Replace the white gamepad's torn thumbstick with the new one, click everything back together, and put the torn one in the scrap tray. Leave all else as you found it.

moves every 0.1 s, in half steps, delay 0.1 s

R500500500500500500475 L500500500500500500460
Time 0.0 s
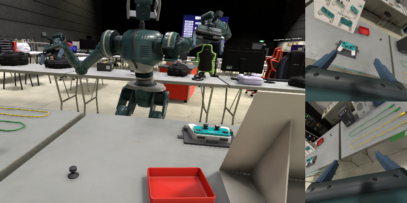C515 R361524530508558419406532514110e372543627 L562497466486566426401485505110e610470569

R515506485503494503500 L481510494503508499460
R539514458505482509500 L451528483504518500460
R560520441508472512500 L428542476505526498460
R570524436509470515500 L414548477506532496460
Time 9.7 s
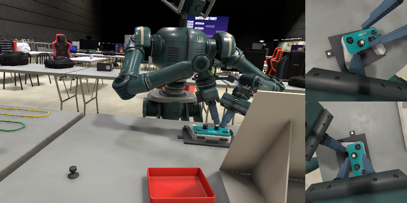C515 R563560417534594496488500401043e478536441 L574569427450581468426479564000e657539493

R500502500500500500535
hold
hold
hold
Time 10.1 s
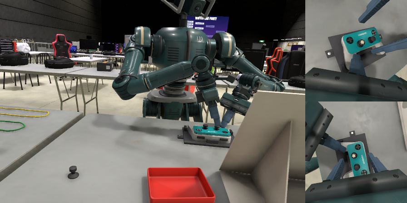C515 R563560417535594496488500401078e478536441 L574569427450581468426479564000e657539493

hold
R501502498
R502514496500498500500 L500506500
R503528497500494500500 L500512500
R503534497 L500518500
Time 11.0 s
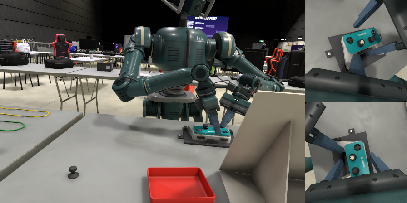C515 R564568417535594497491500400078e478539442 L574569427450580467426480564000e657539493

hold
hold
R499500497500500500460
R499500497500500500460
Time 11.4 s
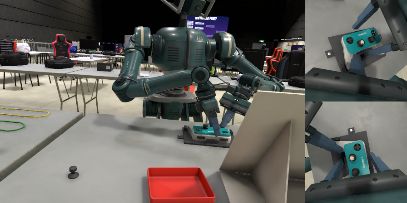C515 R564569417534594497491500400078e477539443 L574569427450580466426480564000e657539493

R501502498500500500460
R501502498500500500460
R501502498500500500460
R501502498502500501490
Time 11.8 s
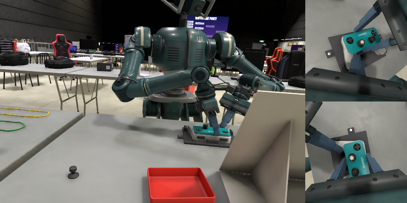C515 R564569416535594496491499400057e477539443 L574569427450580466426480564000e657539493

R501502498502500501490
R501502498500498500490
hold
hold
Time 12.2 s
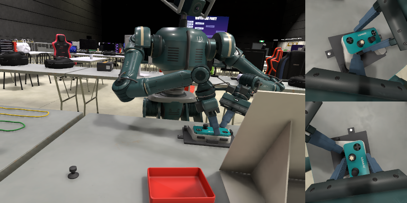C515 R564569416534594497491500400057e477539443 L574569427450580466426480564000e657539493

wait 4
R502502496
hold
hold
R501496498
R501488498
R501480498
R501476498
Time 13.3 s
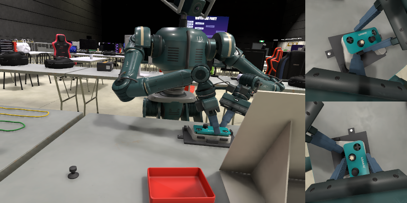C515 R564567416534594497491500400057e478538442 L574569427450580466426480564000e657539493

R499470497
R501468498
R501480498
hold
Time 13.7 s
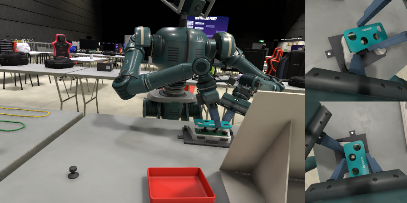C515 R564560417535594497492500400057e479535440 L574569427450580466426480564000e657539493

hold
hold
R469496502
R435490505
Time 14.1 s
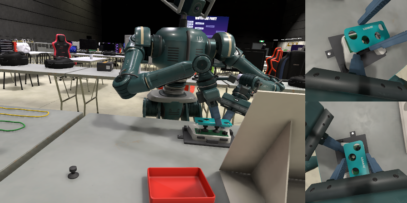C515 R561560417534594496491499400057e476535440 L574569427449580466426480564000e657539493

R413494506e424510520
R404502507
R401506508
R400508510502500501500
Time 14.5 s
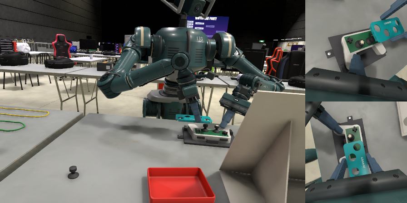C515 R541559419535594496491499400057e458536446 L574569427450580466426480564000e657539493

R398510509
R401514508
R414534507
R430556505
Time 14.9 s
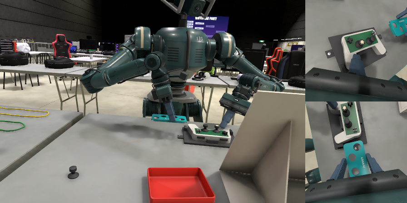C515 R520563422535594497491500400057e439535458 L574569427450580466426480564000e657539493

R458566502
R486566498
R499554497
R501536498500500500516
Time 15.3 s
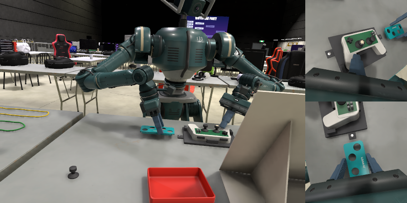C515 R514576422535594497491500400057e434537465 L574569427450580466426480564000e657539493

R501520498
hold
hold
hold
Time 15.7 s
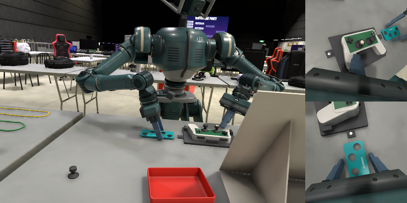C515 R514578422535594497492500400073e434537465 L574569427450580466426480564000e657539493

hold
R501468498
R505434498500500500466
R526420496
R554426495500502500500
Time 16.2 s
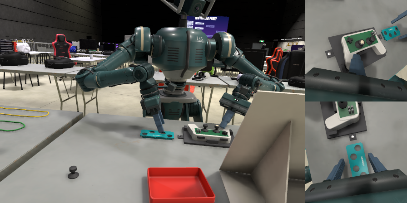C515 R517566422535594497491500400061e436535461 L574569427450580466426480564000e657539493

R581450493501502498500
R599478492
R608492491501502498500e596518452
R608494491e600514460
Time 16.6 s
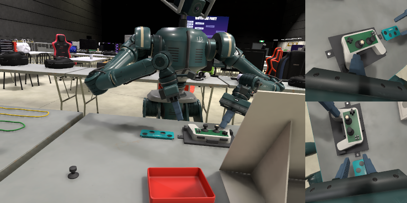C515 R537559421536593496490500401039e454537448 L574569427450580466426480564000e657539493

R608494491501502498500
R606496491
R596506493499502497500
R581518493
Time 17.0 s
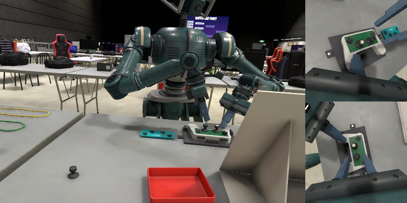C515 R560558419536593496489500401039e474537442 L574569427450580466426480564000e657539493

R548536494
R519548495
R503540497
R499524497501500498500
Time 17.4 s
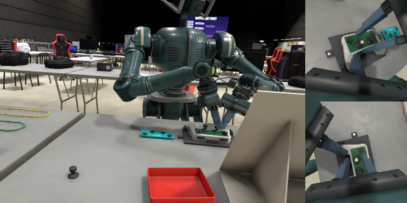C515 R567566419537593496489500401039e479539442 L574569427450580466426480564000e657539493

R499512497
hold
hold
R499502497500500500461
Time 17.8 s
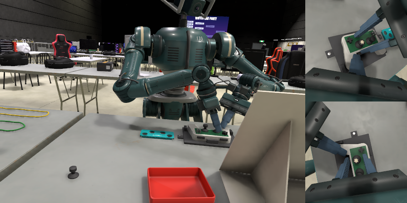C515 R566568419537593496488500401039e478540443 L574569427450580466426480564000e657539493

hold
hold
hold
hold
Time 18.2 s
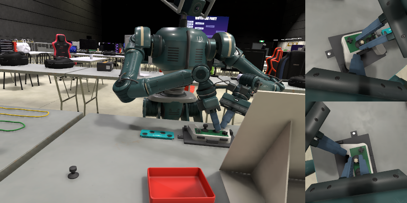C515 R566568418537593495488500401016e478540443 L574569427450580466426480564000e657539493

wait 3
R501494498
R501484498
R499466497
R496452494501502498500
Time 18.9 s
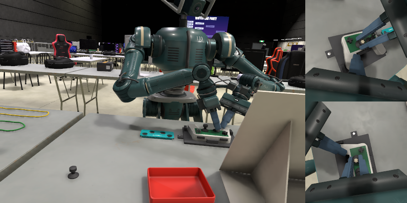C515 R566564418538593495488500401016e479538442 L574569427450580467426480564000e657539493

R482458481500512500500
R465464464500522500500e485488494
R452474449502528501500e475492498
R446482442502532501500
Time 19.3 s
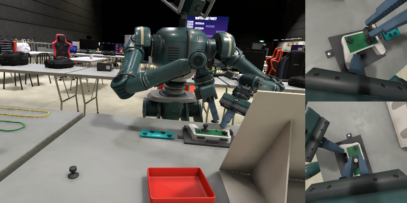C515 R559555412537592490474500403016e475535440 L574569427450580466426480564000e657539493

R443486441500536500500
R443494441500536500500
R443514441500534500500
R446536442500534500500
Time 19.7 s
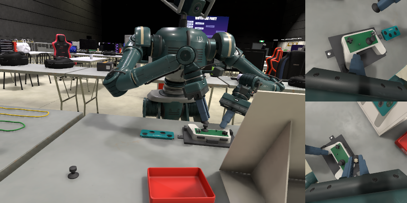C515 R546554399533592481449500414016e468534441 L574569427450580466426480564000e657539493

R454558450500530500500
R463574460500522500500
R480574476500512500500
R491566490500506500500
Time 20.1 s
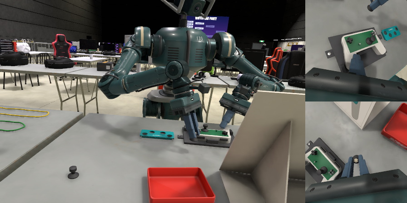C515 R538568391529592476436500423016e463538445 L574569427450580466426480564000e657539493

R499552497
R501534498500500500519
R501518498
R501508498
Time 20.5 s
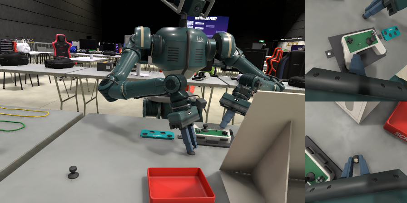C515 R538576391529592475435500424027e463541448 L574569427450580466426480564000e657539493

R501504498
hold
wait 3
R501472498
R495446496500502500504e503484488
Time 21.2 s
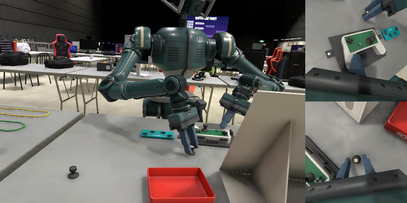C515 R538576391529592475435500424035e463540447 L574569427450580466426480564000e657539493

R468448484499508502500e488484493
R438466472502512501500
R417484460502516501500
R410498455500520500500
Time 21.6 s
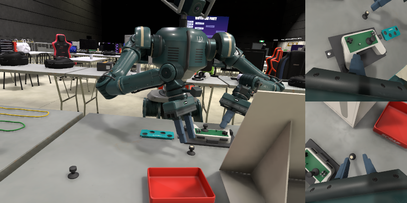C515 R529565387527592473430500429039e457536447 L574569427450580466426480564000e657539493

R408504455500522500500
R406504456502520501500
R406502456502520501500
R406502456500520500500
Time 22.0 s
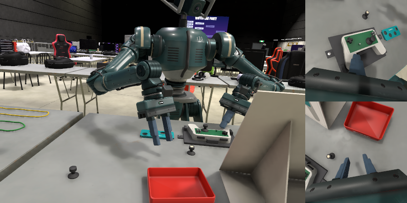C515 R508565378522593470420500440039e448534450 L574569427450580466426480564000e657539493

R406502456500522500500
R406504456500522500500
R408502455500520500500
R408502456500520500500
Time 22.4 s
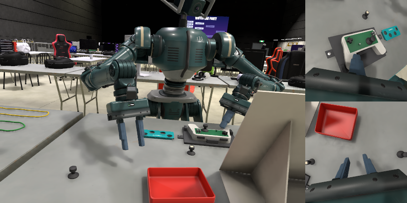C515 R487565369518593467411501454039e442530452 L574569427450580466426480564000e657539493

R406502456499520502500
R406504456499520502500
R410508457500520500500
R417514460500518500500
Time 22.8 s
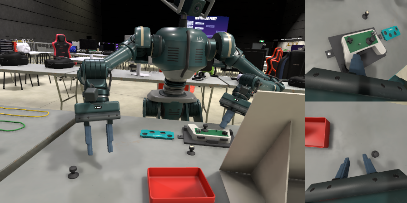C515 R466566360512593464405500468039e440526451 L574569427450580466426480564000e657539493

R444528472499514502500e511504494
R474540485
R492532494500502500500
hold
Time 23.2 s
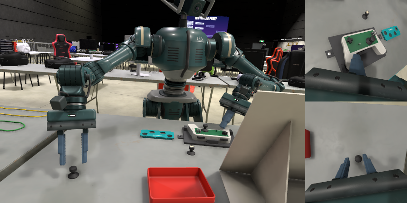C515 R455572356509593463403500476039e442527450 L574569427450580466426480564000e657539493

hold
hold
R500512500
R501520503
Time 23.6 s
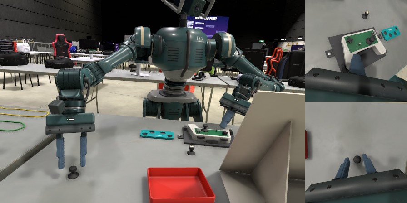C515 R455572356509592463403500476039e442528450 L574569427450580466426480564000e657539493

R501522503
R500518500
hold
R501506498
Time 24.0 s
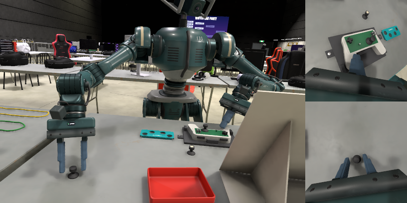C515 R455576357509592463403500476039e442529451 L574569427450580466426480564000e657539493

R501504498502500501461
hold
R502502496500500500500
hold
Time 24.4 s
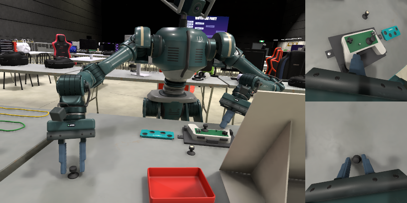C515 R455576357509593464403500476024e442529451 L574569427450580466426480564000e657539493

R501502498
hold
hold
hold
R501468498
